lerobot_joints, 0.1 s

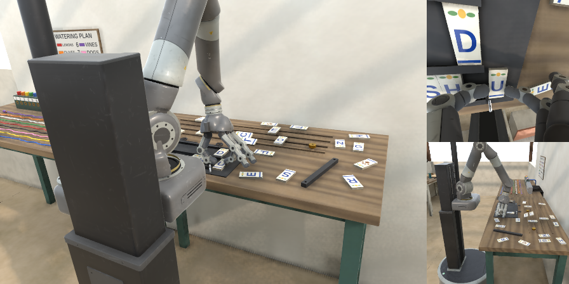R joints 27 23 36 133 -46 55 110, 381 -16 876, -21 -20 -96, 1 -98 20, 27, tips 0 -28 158, 30 109 169, 0 22 161, -30 110 168. Torso joints 731. Base. Camera -522 -505 1382, 80 46 -38, 47 -88 -6
{"j1.pos": 27.1, "j2.pos": 22.5, "j3.pos": 36.0, "j4.pos": 133.3, "j5.pos": -46.3, "j6.pos": 55.2, "j7.pos": 110.0, "grip.pos": 18, "thumb_x.pos": 0.0, "thumb_y.pos": -28.2, "thumb_z.pos": 157.6, "index_x.pos": 30.3, "index_y.pos": 109.0, "index_z.pos": 168.5, "middle_x.pos": 0.0, "middle_y.pos": 22.5, "middle_z.pos": 160.5, "ring_x.pos": -30.3, "ring_y.pos": 109.6, "ring_z.pos": 168.4, "t1.pos": 731.0, "forward.pos": 0.0, "left.pos": 0.0, "turn_left.pos": 0.0}

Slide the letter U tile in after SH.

{"j1.pos": 26.9, "j2.pos": 22.6, "j3.pos": 36.0, "j4.pos": 133.2, "j5.pos": -46.3, "j6.pos": 55.2, "j7.pos": 110.1, "grip.pos": 23, "thumb_x.pos": 0.0, "thumb_y.pos": -32.2, "thumb_z.pos": 157.6, "index_x.pos": 30.3, "index_y.pos": 110.0, "index_z.pos": 168.4, "middle_x.pos": 0.0, "middle_y.pos": 27.5, "middle_z.pos": 160.5, "ring_x.pos": -30.3, "ring_y.pos": 110.7, "ring_z.pos": 168.2, "t1.pos": 731.0, "forward.pos": 0.0, "left.pos": 0.0, "turn_left.pos": 0.0}
